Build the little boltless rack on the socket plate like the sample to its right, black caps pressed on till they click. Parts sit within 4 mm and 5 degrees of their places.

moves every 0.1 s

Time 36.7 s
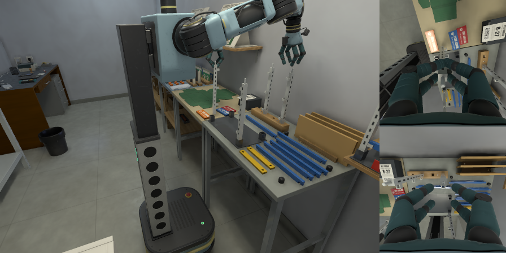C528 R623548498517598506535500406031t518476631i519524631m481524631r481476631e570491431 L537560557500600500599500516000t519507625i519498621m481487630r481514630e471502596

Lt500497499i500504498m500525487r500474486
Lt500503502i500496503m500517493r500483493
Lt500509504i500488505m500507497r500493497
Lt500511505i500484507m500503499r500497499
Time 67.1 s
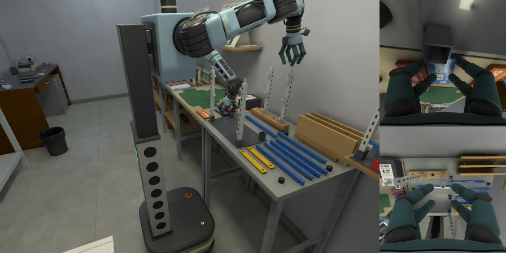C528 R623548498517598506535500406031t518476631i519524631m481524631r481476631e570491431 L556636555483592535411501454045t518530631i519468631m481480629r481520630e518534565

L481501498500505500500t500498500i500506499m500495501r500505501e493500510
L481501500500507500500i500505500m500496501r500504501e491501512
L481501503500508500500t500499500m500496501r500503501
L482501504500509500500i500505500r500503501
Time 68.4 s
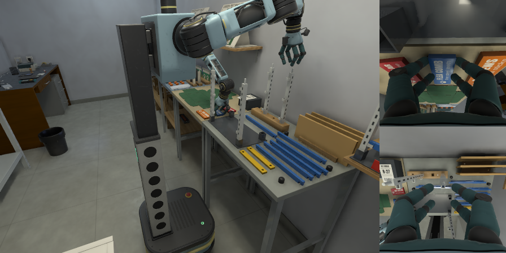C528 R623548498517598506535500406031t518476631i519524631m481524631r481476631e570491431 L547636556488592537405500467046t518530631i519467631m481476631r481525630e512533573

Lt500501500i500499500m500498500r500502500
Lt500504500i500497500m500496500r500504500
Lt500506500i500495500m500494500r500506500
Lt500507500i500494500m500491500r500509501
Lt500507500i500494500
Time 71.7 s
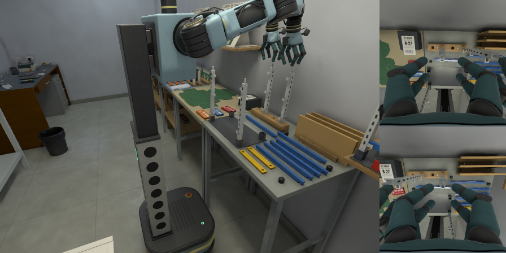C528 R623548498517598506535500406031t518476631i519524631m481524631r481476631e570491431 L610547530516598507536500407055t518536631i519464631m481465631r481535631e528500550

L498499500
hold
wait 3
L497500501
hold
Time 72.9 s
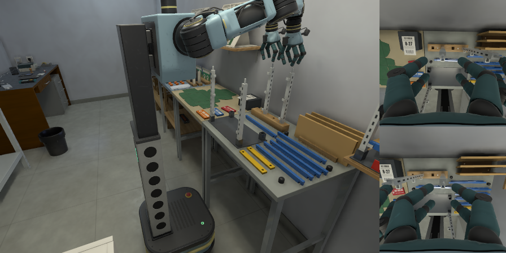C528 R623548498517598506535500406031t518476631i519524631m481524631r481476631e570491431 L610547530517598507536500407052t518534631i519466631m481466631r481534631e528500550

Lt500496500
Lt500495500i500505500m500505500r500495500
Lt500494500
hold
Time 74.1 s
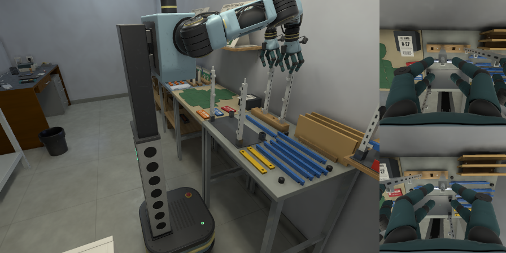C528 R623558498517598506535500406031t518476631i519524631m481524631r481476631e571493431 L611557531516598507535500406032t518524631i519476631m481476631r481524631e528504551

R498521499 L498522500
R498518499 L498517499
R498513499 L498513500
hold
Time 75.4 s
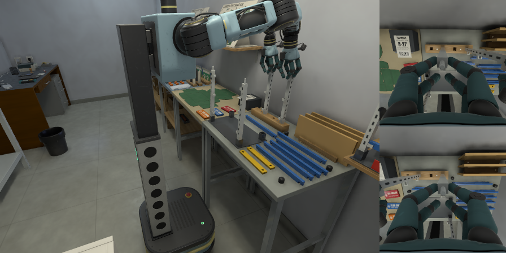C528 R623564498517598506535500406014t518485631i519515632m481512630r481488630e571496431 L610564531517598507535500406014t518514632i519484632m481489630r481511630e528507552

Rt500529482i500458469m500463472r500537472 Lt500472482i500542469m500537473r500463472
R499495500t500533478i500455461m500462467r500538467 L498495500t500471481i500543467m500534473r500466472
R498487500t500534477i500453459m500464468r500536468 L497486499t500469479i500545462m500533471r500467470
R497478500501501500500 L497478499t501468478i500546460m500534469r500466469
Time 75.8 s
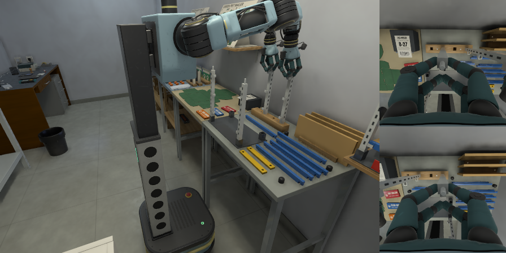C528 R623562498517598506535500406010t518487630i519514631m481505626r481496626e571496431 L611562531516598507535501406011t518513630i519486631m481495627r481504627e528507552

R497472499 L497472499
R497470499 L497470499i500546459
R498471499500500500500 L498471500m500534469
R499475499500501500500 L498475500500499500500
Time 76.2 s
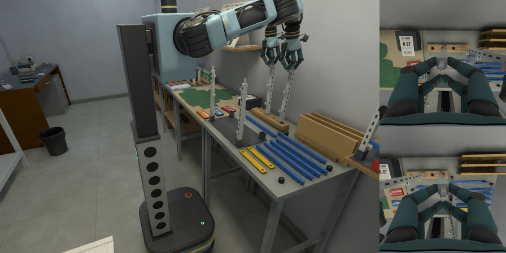C528 R623553498517598506534500406010t518487630i519514631m481505626r481496626e570492430 L610553531516598507535501406010t519512630i519486631m481495627r481504627e528503551

R498479499500504500500 L498480500500497500500
R496481496500508500500 L498480499500493499500
R494482491500512500500 L497477499500489499500t499469479r500466468
R491482483500516500500 L496473499500485499500
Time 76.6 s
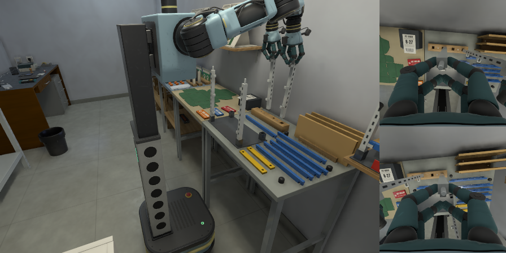C528 R622547496517598505525500403010t518487630i519514631m481505626r481496626e570489430 L610546531516598508543500410010t519512630i519486631m481495627r481504627e528500550

R487484476500520500500 L494470500500482500500
R484484468500524500500e495481474 L492469500500478500500
R480484461500528500500 L489468500500474500500
R477486456500531500500 L485470501500471500500
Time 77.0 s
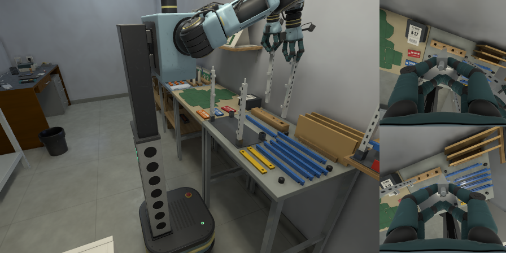C528 R617542485518598500497501400010t518487630i519514631m481505626r481496626e568483421 L608536531514598512565500424010t519512630i519486631m481495627r481504627e528495547

R474490452500534500500 L481474501500470500500
R471495453499535501500 L476482503500469500500
R470500456499536501500 L472491504500469500500e490489516
R469504464499535501500 L468499505500470500500
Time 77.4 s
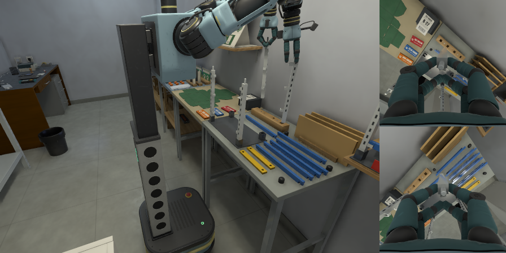C528 R608540470517598494458501409010t518487630i519514631m481505626r481496626e564478407 L601530531509598516587500451010t519512630i519486631m481495627r481504627e526491550

R469507474499535501500 L465507506500470500500
R470510486499534501500t500533478i500453458e494493494 L462514506500470500500
R471512498500534501500e497493506 L460520507500470500500
R473513508500532500500 L458525507500471500500
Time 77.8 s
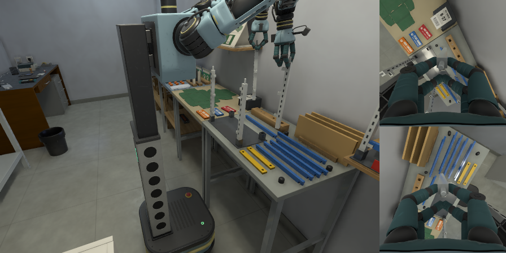C528 R600543465513599488430501429010t518487630i519514631m481505626r481496626e562475403 L591534533505598518598499480010t519512630i519486631m481495627r481504627e521489560

R475514514500528500500 L456527507499472501500
R478513517499524500500 L457528506499473501500t500469480i501546458
R482512519500520501500 L460527506499475501500
R485510518500516501500 L465523505500478501500
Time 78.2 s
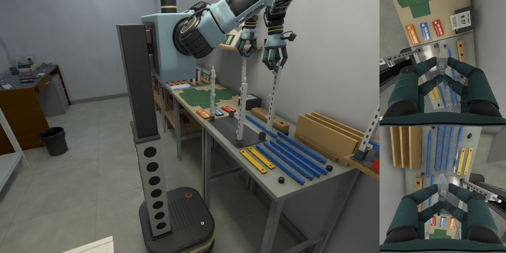C528 R592549471508598485411500455010t518487630i519514631m481505626r481496626e562474409 L576544536499598517599499515010t519512630i519486631m481495627r481504627e515492570

R488508517500513500500 L471519503500482501500
R491506513500509500500 L476516502500485501500
R494503508500506500500 L480513502500488500500
R496501504 L485509501500491500500
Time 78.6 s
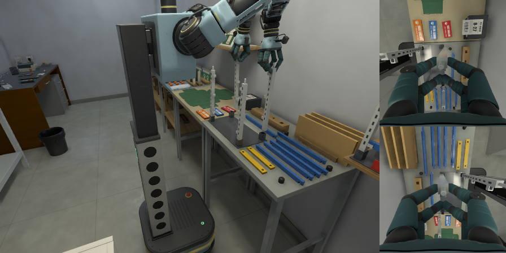C528 R589551476506598484407500464010t518487630i519514631m481505626r481496626e563474414 L568550537495598517595499531010t519512630i519486631m481495627r481504627e511494575

L490505500
L494502500
L497501500500499501500
Rt501532479 Lt500470481i501546457
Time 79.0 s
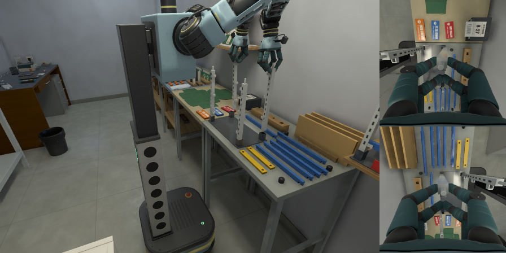C528 R589551476506598484406500465010t518487630i519514631m481505626r481496626e563474415 L566551537494598517594500535010t519512630i519486631m481495627r481504627e510494576

hold
hold
R497501499 L497499498
R496502498500501499500 L495500497
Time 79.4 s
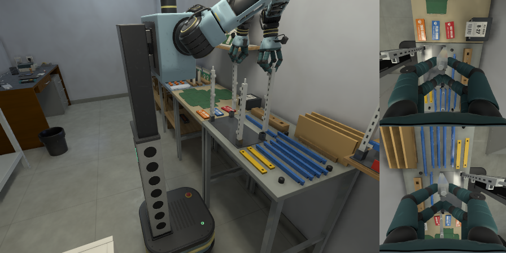C528 R589551476506598484406500465010t519487630i519514631m481505626r481496626e563474415 L566551537494598517594500535010t519513630i519486631m481495627r481504627e510494576

L494501497
R498501498 L493501497
R498501498500501500500 L494501498
R497502498 L494501498
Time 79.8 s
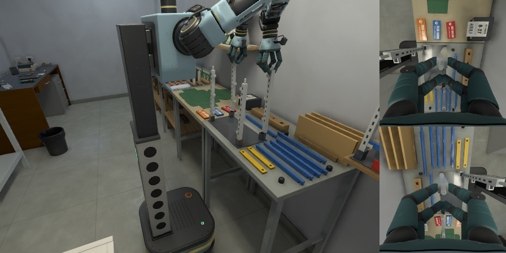C528 R588552475506598484406500466010t519487630i519514631m481505626r481496626e563474414 L564552536494598517594500535010t519513630i519486631m481495627r481504627e509494577

L494501498
R497501499 L494501498
L495501498
R498500499
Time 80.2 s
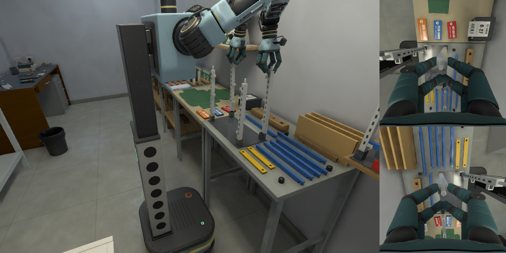C528 R588552475506598484406500466010t519487630i519514631m481505626r481496626e563474414 L563552536494598517594500535010t519513630i519486631m481495627r481504627e509495577

hold
hold
R496500500500499500500 L499503499i501546456
R493502501 L499506499
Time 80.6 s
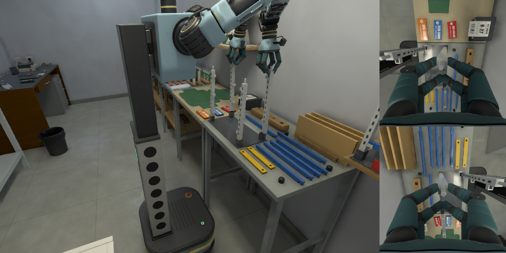C528 R587553475506598484406500466010t519487630i519514631m481505626r481496626e563474414 L563553535494598517594500535010t519513630i519486631m481495627r481504627e509495577

R493504502500498500500 L499509499
R495506501i500453457 L499509499
R497508501
R498509500i500465467 L499503499
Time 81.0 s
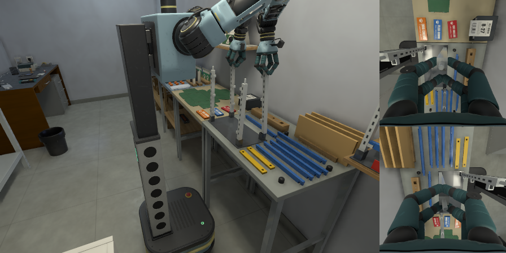C528 R586555476506598483406500465000t519495627i519504626m481505626r481496626e564475415 L563556535494598517594500535010t519513630i519486631m481495627r481504627e509496577

Rt499525483i500465468
Rt499498502i500499501m500499501r500501501
Rt499510495i500480488m500481489r500519489
Rt500522486i500466472m500467474r500534473
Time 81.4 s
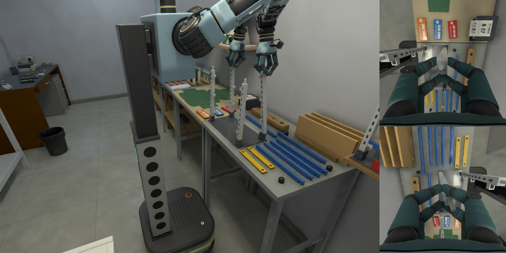C528 R586555476506599484407500465000t518493628i519504627m481504626r481494628e564475415 L563556535494598517594500535010t519513630i519486631m481495627r481504627e509496577

Rt500525483i500463468m500465470r500537468 L500499499
Rt500520487i500470475m500471477r500532475
R500503498t500514491i500477483m500478485r500525483
Rt500508496i500485490m500486492r500517490
Rt500502499i500494496m500495498r500508496
R500500499500500500500t500496502i500504501m500505502r500498501 Lt500470482i501546456
Rt500493502i500507502m500508503r500495502
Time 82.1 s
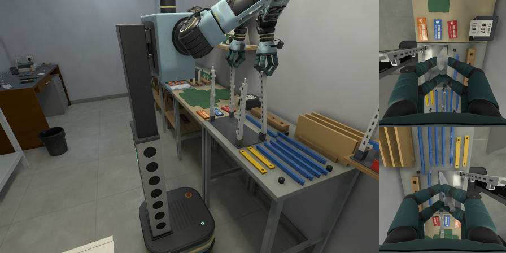C528 R586555476506599484407500465000t519492628i519504627m481504626r481493628e564475415 L563556535494598517594500535010t519513630i519486631m481495627r481504627e509496577

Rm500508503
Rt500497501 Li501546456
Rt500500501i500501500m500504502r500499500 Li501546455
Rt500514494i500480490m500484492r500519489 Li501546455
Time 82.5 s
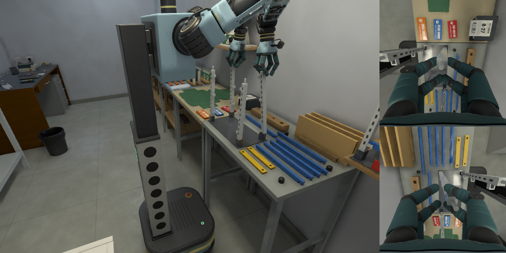C528 R586555476506599484407500464007t519487630i519510629m481509627r481489630e564475415 L563556535494598517594500535010t519513630i519486631m481495627r481504627e509496577

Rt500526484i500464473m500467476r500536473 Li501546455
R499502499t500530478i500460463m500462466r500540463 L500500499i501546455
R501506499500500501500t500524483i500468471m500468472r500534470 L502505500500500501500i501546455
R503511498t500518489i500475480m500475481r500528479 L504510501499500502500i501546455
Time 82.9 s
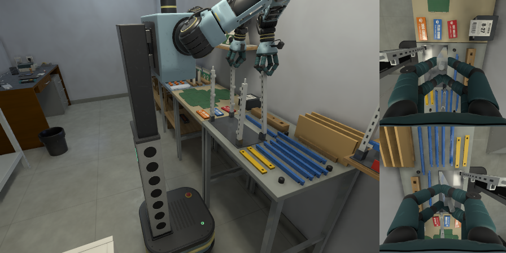C528 R586556476506599484407500464000t519493627i519502626m481503625r481494627e564476415 L563557535494598517594500535010t519513630i519486631m481495627r481504627e510497577

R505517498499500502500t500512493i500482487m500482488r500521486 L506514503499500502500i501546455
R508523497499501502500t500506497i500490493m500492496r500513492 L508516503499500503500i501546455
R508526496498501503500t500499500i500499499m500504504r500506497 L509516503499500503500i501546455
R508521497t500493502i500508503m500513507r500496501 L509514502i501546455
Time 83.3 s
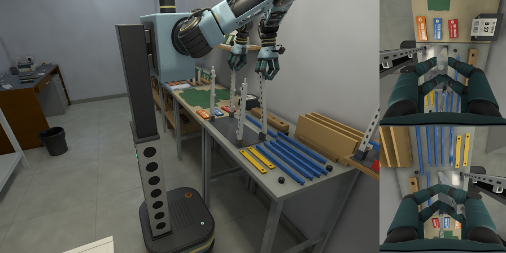C528 R588562476503599484406497465000t519492627i519503626m481500622r481492628e566479416 L566562537491598515594504535010t519513630i519486631m481495627r481504627e512499576

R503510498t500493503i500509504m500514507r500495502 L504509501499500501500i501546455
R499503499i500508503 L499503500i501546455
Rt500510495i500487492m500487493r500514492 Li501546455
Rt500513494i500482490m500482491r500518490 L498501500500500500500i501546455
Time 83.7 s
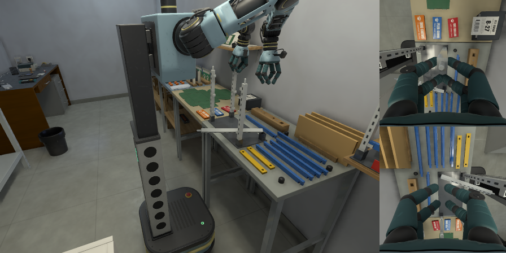C528 R589564475502599483406496465005t519487629i519509628m481511628r481490629e567480417 L567564537490598514594505535010t519513630i519486631m481495627r481504627e512501576

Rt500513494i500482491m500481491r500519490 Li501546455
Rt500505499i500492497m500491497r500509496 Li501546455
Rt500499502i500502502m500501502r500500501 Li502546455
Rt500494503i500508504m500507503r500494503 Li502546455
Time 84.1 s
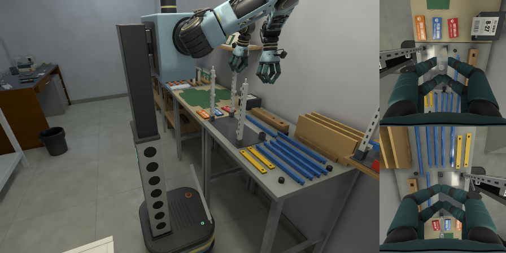C528 R589565476502599483406496465000t519491628i519503626m481506626r481494627e567481417 L567564537489598515594505535010t519513630i519486631m481495627r481504627e513501576

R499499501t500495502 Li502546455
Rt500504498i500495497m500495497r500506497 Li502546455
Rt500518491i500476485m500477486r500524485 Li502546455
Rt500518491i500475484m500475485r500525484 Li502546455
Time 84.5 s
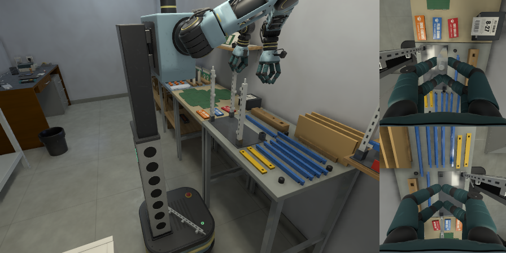C528 R589564476502599483406496465000t519492628i519503626m481506626r481495627e567481418 L567564537489598515594505535010t519513630i519486631m481495627r481504627e513501576

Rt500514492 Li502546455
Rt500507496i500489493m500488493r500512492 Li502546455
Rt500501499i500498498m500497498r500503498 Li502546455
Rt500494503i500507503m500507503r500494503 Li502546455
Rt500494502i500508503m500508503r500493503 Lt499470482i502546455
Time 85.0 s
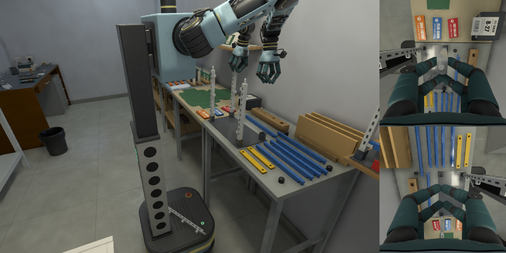C528 R589565476502599483406496465000t519489629i519506627m481508627r481492628e567481418 L567564537489598515594505535010t519513630i519486631m481495627r481504627e513501576

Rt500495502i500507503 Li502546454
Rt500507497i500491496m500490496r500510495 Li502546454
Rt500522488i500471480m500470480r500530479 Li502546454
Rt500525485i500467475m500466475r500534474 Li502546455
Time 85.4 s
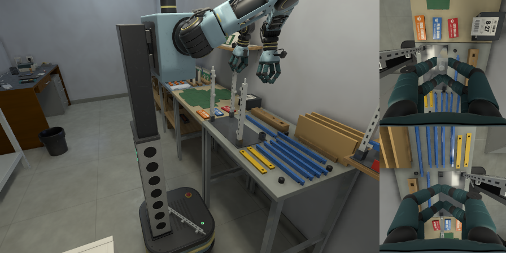C528 R589565476502599483406496465000t519493627i519503625m481505626r481495626e567481418 L567564537489598515594505535010t518513630i519487630m481495627r481504627e513501576

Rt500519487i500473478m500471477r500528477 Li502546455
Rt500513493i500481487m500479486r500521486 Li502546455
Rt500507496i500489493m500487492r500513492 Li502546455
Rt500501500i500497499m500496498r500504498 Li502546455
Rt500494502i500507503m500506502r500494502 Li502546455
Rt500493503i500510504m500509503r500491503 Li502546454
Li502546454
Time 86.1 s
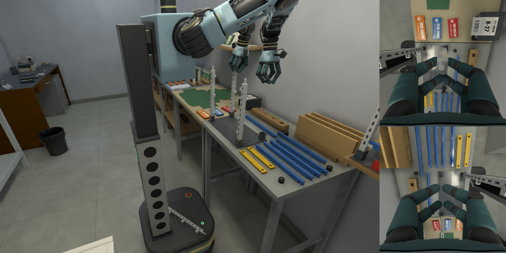C528 R589565476502599483406496465006t519487629i519509628m481511628r481489628e567481418 L567564537489598515594505535010t518513630i519487630m481495627r481504627e513501576

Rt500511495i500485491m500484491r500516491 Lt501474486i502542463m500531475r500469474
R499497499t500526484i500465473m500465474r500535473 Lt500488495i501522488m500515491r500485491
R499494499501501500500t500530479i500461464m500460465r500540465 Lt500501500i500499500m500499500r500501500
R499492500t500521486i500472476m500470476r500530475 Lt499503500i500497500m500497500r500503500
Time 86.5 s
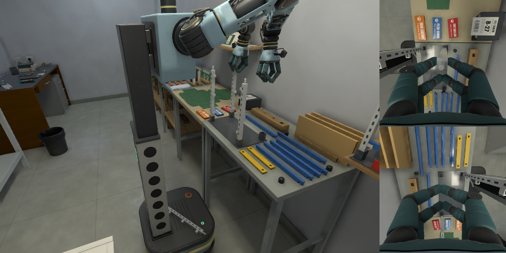C528 R589563476502599484406496466000t519493626i519502624m481504625r481495625e567480417 L567564537489598515594505535014t518515630i519484631m481494627r481506627e513501576

R499491500501502501500t500515491i500479484m500477483r500523483 Lt500505500i500496500m500496500r500504500
R500493500t500509495i500487491m500485490r500516490 Lt500509501i500492500m500489502r500512502
Rt500503499i500495497m500493496r500508496 Lt501509501i500492500m500487503r500513503
Rt500497502i500504502m500502501r500499501 Lt501505501i500494500m500488503r500513503
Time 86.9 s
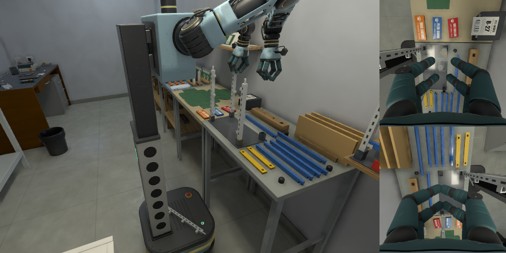C528 R590562476501599484406496467000t519491627i519503624m481506625r481494626e567480416 L567564537489598514594505535030t518524631i519477631m481483629r481517629e512501576

Rt500492504i500511505m500510504r500490504 Li500498500m500491502
R498499499t500492503 Lr500505501
Rt500505497i500493496m500492496r500508496 Lm500497501r500503501
Rt500523487i500471479m500470480r500530479
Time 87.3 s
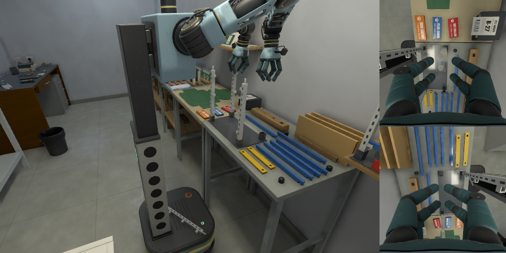C528 R589561476501599484406496467001t519489628i519506626m481508626r481492627e567480416 L567564537489598514594505535032t519524631i519476631m481477631r481523631e512501576

Rt500532478i500460463m500459464r500541463
Rt500523484i500469472m500467471r500533470
Rt500517489i500476481m500474479r500526479
Rt500512493i500484489m500481487r500519486
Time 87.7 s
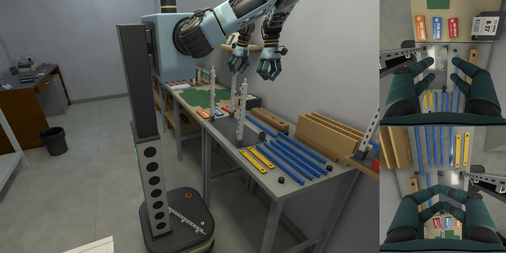C528 R589561476501599484406496467000t519492626i519501623m481504625r481495625e567480416 L567564537489598514594505535032t519524631i519476631m481476631r481523631e512501576

Rt500506497i500492495m500489493r500512493
Rt500500501i500499500m500498498r500503498
Rt500494503i500509504m500507503r500494503
Rt500491503i500512505m500511504r500490504
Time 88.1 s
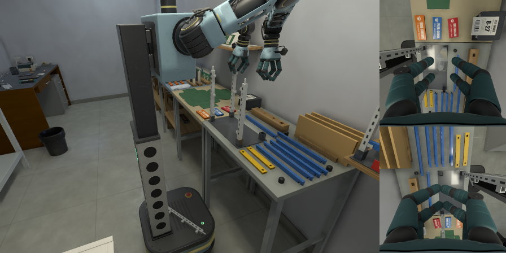C528 R589561476501599484406496467000t519489628i519505625m481508626r481492626e567480416 L567564537489598514594505535032t519524631i519476631m481476631r481523631e512501576

Rt500493503m500509504
Rt500510495i500488493m500487493r500513492
Rt500526485i500467476m500466475r500534475
Rt500532477i500460464m500459463r500541463
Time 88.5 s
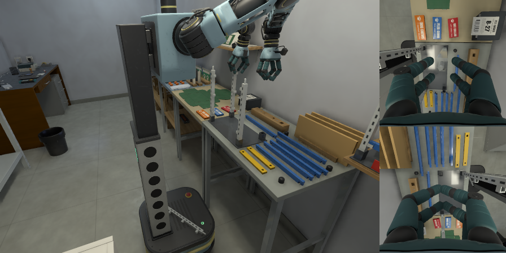C528 R589561476501599484406496467000t519493626i519502623m481505624r481495624e567480416 L567564537489598514594505535032t519524631i519476631m481476631r481523631e512501576

Rt500522484i500471474m500468472r500531472
Rt500516490i500478483m500475481r500525481
Rt500511494i500485490m500482488r500518488
Rt500505497i500493496m500490494r500510494
Rt500499501i500501501m500498500r500501500
Rt500493504i500510505m500507504r500492504
